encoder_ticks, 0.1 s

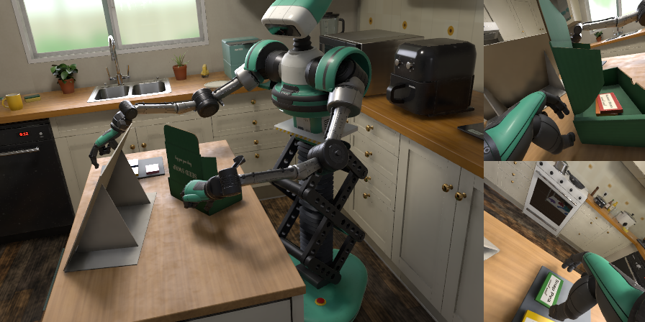R joints 57 28 -26 56 21 -68 29, 689 -379 928, 2 1 -100, 91 -41 1, 76, tips 15 2 125, 24 92 126, 7 93 125, -10 40 66, -21 39 60. L joints 45 23 -22 64 87 -77 -48, 570 122 910, -15 -45 -88, -52 79 -31, 34, tips 15 -22 124, 23 -71 125, 7 -71 125, -10 -40 66, -21 -39 60. Torso joints 294. Base. Camera 1056 1147 1516, -49 -78 -39, -82 56 -8
2702,2372,1757,2687,2289,1276,2381,76,15,2,125,24,92,126,7,93,125,-10,40,66,-21,39,60,2560,2314,1798,2773,3042,1177,1504,34,15,-22,124,23,-71,125,7,-71,125,-10,-40,66,-21,-39,60,294,0,0,2048

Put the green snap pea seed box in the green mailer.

2696,2363,1755,2659,2284,1305,2380,76,15,2,125,24,92,126,7,92,125,-10,40,65,-21,39,59,2560,2314,1797,2772,3042,1177,1504,34,15,-22,124,24,-71,125,7,-71,125,-10,-40,66,-21,-39,60,294,0,0,2048
